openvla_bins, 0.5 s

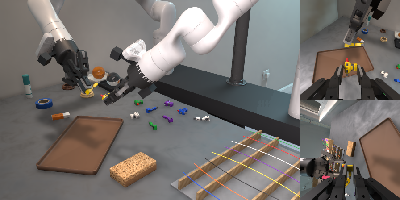R -190 -46 918, 51 79 -34, -54 60 59, 13. L -101 -13 892, -68 46 58, 39 -45 81, 34. Camera 1248, -1 -91 -41

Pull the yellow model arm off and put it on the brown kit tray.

122 153 148 147 102 188 0 128 128 128 128 128 128 0
